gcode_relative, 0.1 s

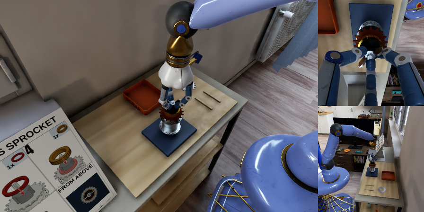R 485 84 170, 1 1 -100, -73 68 0, 14, tips 0 -16 146, 10 10 148, -13 7 147. Camera 311 477 635, 32 -58 -75, -86 -51 2

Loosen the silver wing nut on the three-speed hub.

G91 G1 X-0.3 Y0.2 Z0.1 A0.1 B-0.1 C11.7 S0.0
